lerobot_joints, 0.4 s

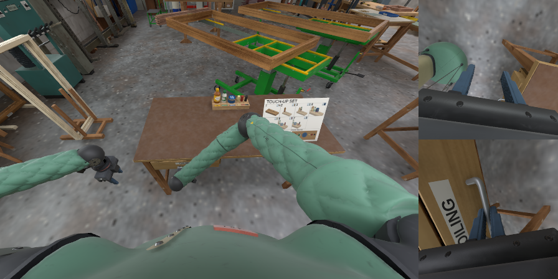R joints 66 0 -132 93 -160 85 40, 578 139 736, 70 -13 -70, -71 -1 -71, 10. L joints 11 83 -45 130 61 -70 139, 452 459 952, 0 0 -100, 100 0 0, 51. Torso joints 888. Base. Head -3 52. Camera 135 4 1641, 62 -3 -79, -5 -100 1
{"right_j1.pos": 65.7, "right_j2.pos": -0.3, "right_j3.pos": -131.7, "right_j4.pos": 92.7, "right_j5.pos": -159.8, "right_j6.pos": 85.2, "right_j7.pos": 39.8, "right_grip.pos": 9, "left_j1.pos": 11.2, "left_j2.pos": 83.3, "left_j3.pos": -44.9, "left_j4.pos": 129.9, "left_j5.pos": 61.2, "left_j6.pos": -69.6, "left_j7.pos": 138.8, "left_grip.pos": 46, "t1.pos": 888.1, "forward.pos": 0.0, "left.pos": 0.0, "turn_left.pos": 0.0, "pan.pos": -2.8, "tilt.pos": 51.5}

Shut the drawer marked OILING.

{"right_j1.pos": 66.3, "right_j2.pos": -0.1, "right_j3.pos": -131.1, "right_j4.pos": 90.4, "right_j5.pos": -159.7, "right_j6.pos": 83.2, "right_j7.pos": 38.9, "right_grip.pos": 0, "left_j1.pos": 11.2, "left_j2.pos": 83.3, "left_j3.pos": -44.9, "left_j4.pos": 129.9, "left_j5.pos": 61.2, "left_j6.pos": -69.7, "left_j7.pos": 138.8, "left_grip.pos": 46, "t1.pos": 888.1, "forward.pos": 0.0, "left.pos": 0.0, "turn_left.pos": 0.0, "pan.pos": -2.8, "tilt.pos": 51.5}
